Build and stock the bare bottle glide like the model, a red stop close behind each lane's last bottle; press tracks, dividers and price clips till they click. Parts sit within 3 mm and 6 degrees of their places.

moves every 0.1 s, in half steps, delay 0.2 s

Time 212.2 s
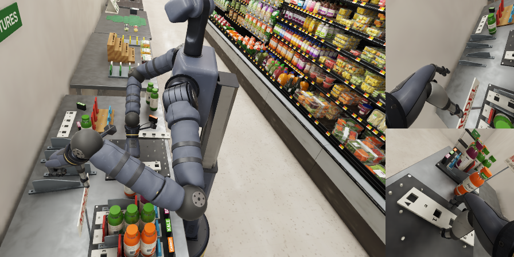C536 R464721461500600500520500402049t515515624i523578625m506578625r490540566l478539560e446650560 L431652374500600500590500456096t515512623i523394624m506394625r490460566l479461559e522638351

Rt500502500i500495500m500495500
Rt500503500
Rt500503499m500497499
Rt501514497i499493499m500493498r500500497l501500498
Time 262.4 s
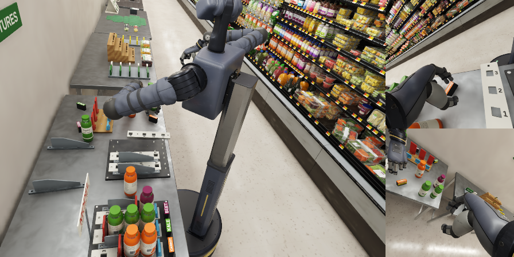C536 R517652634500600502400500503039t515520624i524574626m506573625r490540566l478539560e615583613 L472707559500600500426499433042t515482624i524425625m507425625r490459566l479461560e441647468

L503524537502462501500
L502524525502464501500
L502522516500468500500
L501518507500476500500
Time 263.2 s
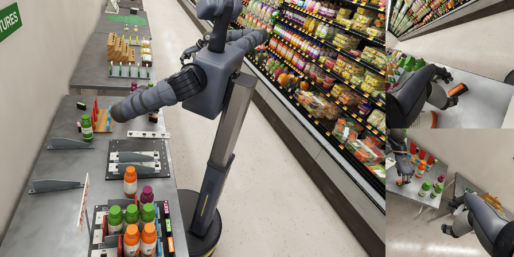C536 R517652634500600501400500503039t515520624i524574626m506573625r490540566l478539560e615583613 L472715569499600500458499409042t515482624i524425625m507425625r490459566l479461560e446654471

hold
hold
L500520500t500495500i500504500m500505500
L498538499501500498500
L500538500t500495500i500504500
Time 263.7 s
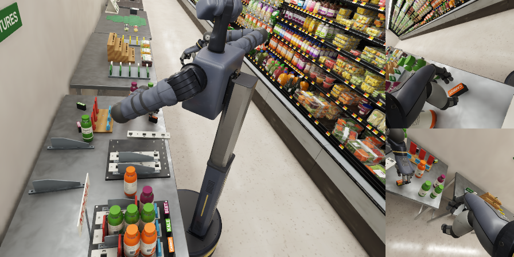C536 R517652634500600501400500503039t515520624i524574626m506573625r490540566l478539560e615583613 L472715569499600500459500409042t515482624i524425625m507425625r490459566l479461560e447655471

L500528500t500496500i500504500m500505500
L500516500t500496500i500504500
Lt500496500i500504500m500505500
Lt500496500i500504500m500505500
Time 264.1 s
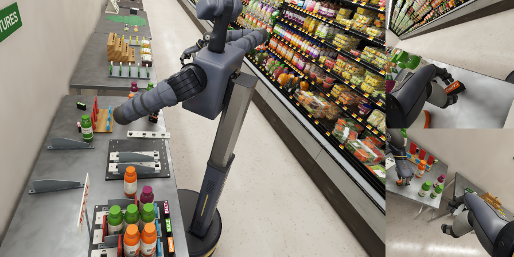C536 R517652634500600501400500503039t515520624i524574626m506573625r490540566l478539560e615583613 L472723569500600500459500409030t515476624i524431625m507432625r490459566l479461560e449657471

Lt500496500i500504500m500505500
Lt500496500i500504500m500505500
Lt500496500i500504500m500505500
Lt500496500i500504500m500505500
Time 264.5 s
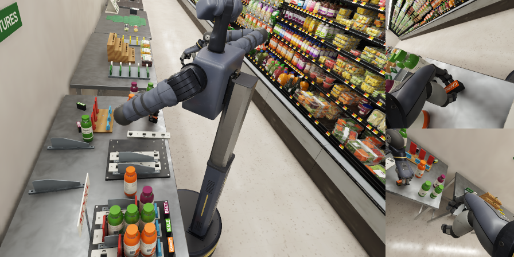C536 R517652634500600501400500503039t515520624i524574626m506573625r490540566l478539560e615583613 L472723569500600500459500409019t515471624i524436625m507438625r490459566l479461560e449657471

Lt499500500i500504500m499500500
hold
Lt500492498i499502499m499504498l500500499
L500496500t502485496i499503499m500507498r500500497l501500497
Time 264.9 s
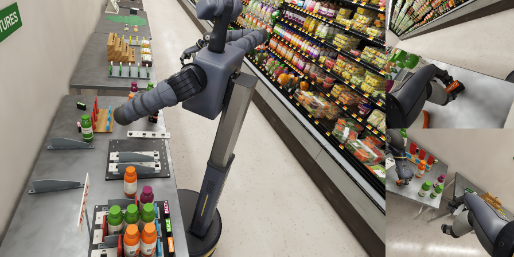C536 R517652634500600501400500503039t515520624i524574626m506573625r490540566l478539560e615583613 L472723569500600500459500409016t515471625i524439626m506440626r490459566l479461560e449657471

L500478500500502500500t503481494i499505498m500509497
L502458496500506500500i499507498r500500497l501499497
L506454483500518500500t501484495i499508497m499509496r500500497l501500497
L512462468500530500500l501500498e473472486
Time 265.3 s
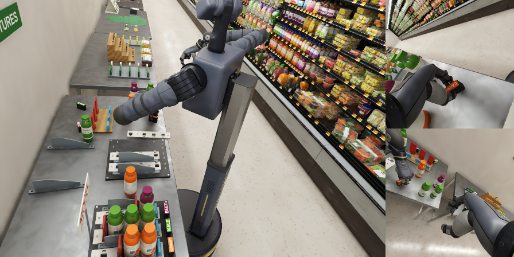C536 R517652634500600501400500503039t515520624i524574626m506573625r490540566l478539560e615583613 L472720569500600500458500409013t516468624i524439625m506440626r490460563l479461557e448655471

L519472447500536500500r500500497l500500498
L525478426500538500500
L531482411499536497500m500509496r500499497l500500498
L534486404498536499500
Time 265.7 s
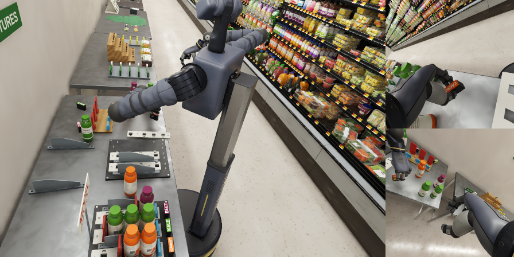C536 R517652634500600501400500503039t515520624i524574626m506573625r490540566l478539560e615583613 L475712560499600500440500420013t516468624i524439625m506440626r490460560l479461554e442650465

L536490400500536500500r500499498l500499498
L536492400500536500500
L537496403498536499500r500499498
L535498406498538499500
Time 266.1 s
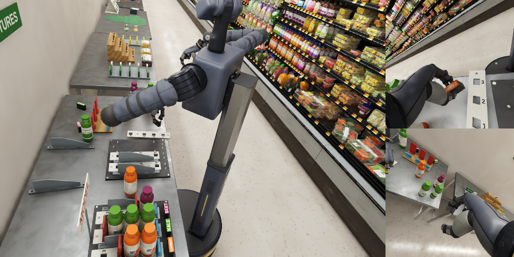C536 R517652634500600501400500503039t515520624i524574626m506573625r490540566l478539560e615583613 L482709540499600501421500439013t516468624i524439625m506440626r490459558l479460552e440648451

L534498410498538499500r499499499l500499499
L533498412498536499500e496482461
L532500414498536499500
L531500417498538499500
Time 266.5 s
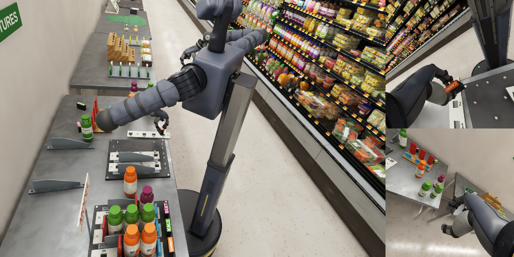C536 R517652634500600501400500503039t515520624i524574626m506573625r490540566l478539560e615584613 L490709520499600501407500463013t516468624i524439625m506440626r490458556l478459551e439645441

L532500420498538499500
L530500424498536499500
L525502434498530499500
L518502449500524500500
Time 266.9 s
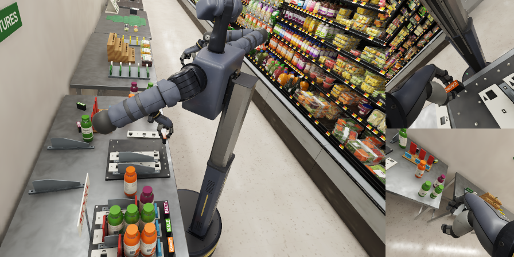C536 R517652634500600501400500503039t515520624i524574626m506573625r490540566l478539560e615584613 L497709503500600500401500489013t516468624i524439625m506440626r490458556l478459551e440643433

L511500470
hold
L500500500498500499500
hold
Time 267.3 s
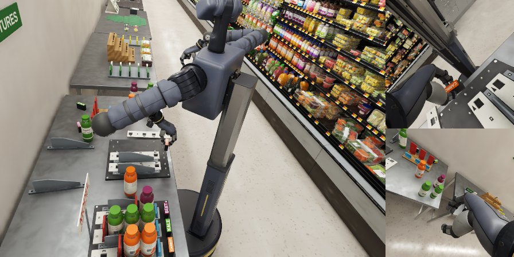C536 R517652634500600501400500503039t515520624i524574626m506573625r490540566l478539560e615584613 L500709494500600501400500503013t516468624i524439625m506440626r490458556l478459551e440642430

hold
B500500501
B501500509
B503500523
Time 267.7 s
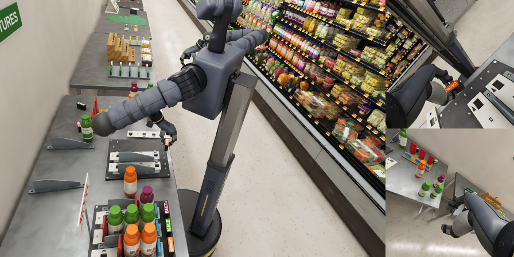C536 R517652634500600501400500503039t515520624i524574626m506573625r490540566l478539560e615584613 L500709494500600500400500504013t516468624i524439625m506440626r490458556l478459551e440642431

R498500499 B506500540
R494500499 B507500556
R492500499 B508500567
L499500497 B509501573
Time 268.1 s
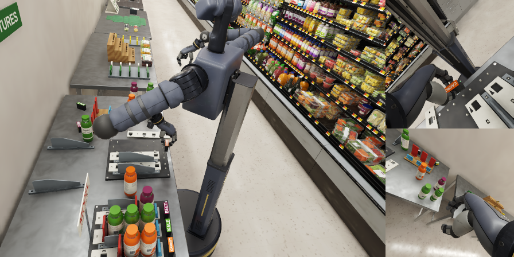C536 R506652632500600501400500496039t515520624i524574626m506573625r490540566l478539560e602584620 L499709491500600500400500496013t516468624i524439625m506440626r490458556l478459551e446642421

B509501575
R501500498 B509501573
B508501565
Lm499510495r500499500 B507500553
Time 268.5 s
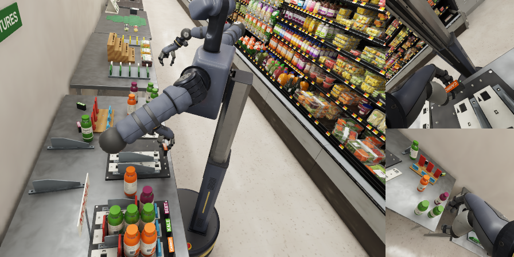C536 R475652621500600501403500476039t515520624i524574626m506573625r490540566l478539560e572584629 L498709482500600500403500476013t516468624i524439625m506440626r490458556l478459551e460642403

R502500501 B506500539
B504500521
R505498502
L501500503
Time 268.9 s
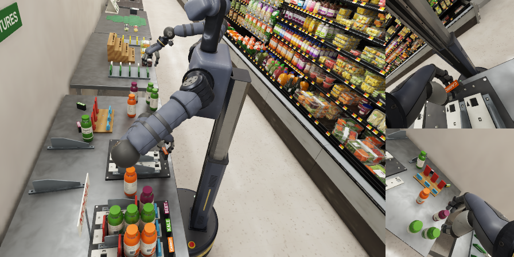C536 R457652610500600501407500462039t515520624i524574626m506573625r490540566l478539560e554584632 L499709475500600500407500462013t516468624i524439625m506441625r490457556l478459551e470642393

hold
hold
hold
hold
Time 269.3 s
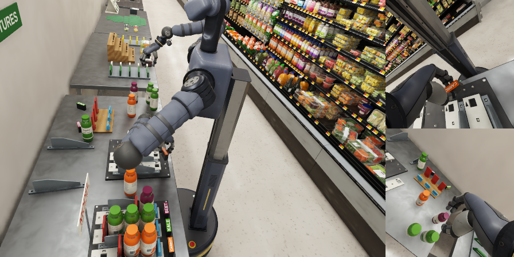C536 R457652610499600501408500462039t515520624i524574626m506573625r490540566l478539560e554584632 L499709476500600500408500462013t516468624i524439625m505441625r490457556l478459551e470642394

R500500500
hold
hold
hold
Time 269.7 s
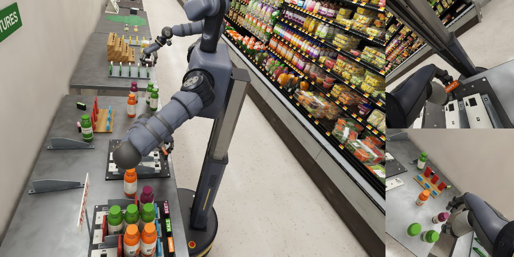C536 R456652610499600501407500462039t515520624i524574626m506573625r490540566l478539560e554584632 L498709475500600500407500462013t516468624i524439625m505441625r490457556l478459551e470642394

L500504485500508500500
L502510470500516500500
L513520466500520500500
L521528472500520500500
